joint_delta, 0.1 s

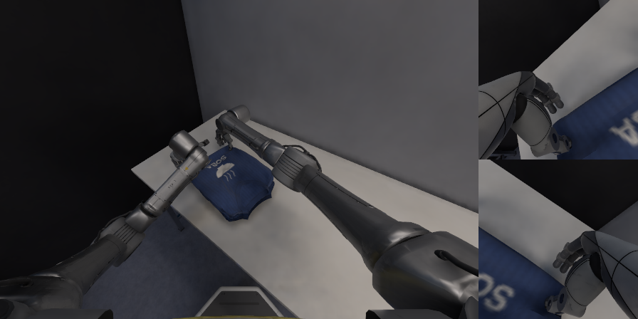R joints 67 2 -43 42 48 -59 -2, 795 78 61, -6 -6 -100, 71 69 -9, 50, tips 13 15 134, 24 81 135, 7 81 135, -12 80 131. L joints 29 22 -30 103 2 -109 76, 637 241 62, -6 -6 -100, -72 -69 9, 49, tips 13 -16 134, 25 -81 135, 7 -81 135, -11 -81 131. Torso joints 746. Base. Head 0 46. Camera 137 2 645, 69 0 -72, 0 -100 0

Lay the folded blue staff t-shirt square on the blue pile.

R503498500495500501501501t500498500i500500500m500500500r500500500 L501501501498501501499502t500503500i500500500m500499500r500499500 B500500500 E500500
